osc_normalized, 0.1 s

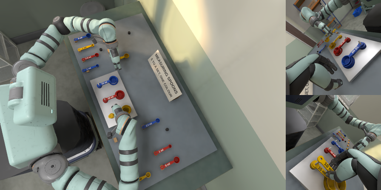R 479 -105 97, 0 0 -100, 1 100 0, 9, tips 13 29 104, 18 51 105, 3 51 105. L 573 151 96, 0 -2 -100, 1 100 -2, 24, tips 12 -21 104, 18 -58 105, 3 -58 105. Base. Camera 478 -265 898, 19 24 -95, 90 -42 8

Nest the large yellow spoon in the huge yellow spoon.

[0.005, 0.018, -0.017, -0.008, 0.009, 0.004, 1.00, 0.000, 0.000, 0.000, 0.000, 0.000, 0.000, 0.000, 0.000, 0.000, 0.073, 0.111, -0.034, 0.000, 0.000, 0.000, 0.40, 0.000, 0.000, 0.000, 0.000, 0.000, 0.000, 0.000, 0.000, 0.000, 0.000, 0.000, 0.000]
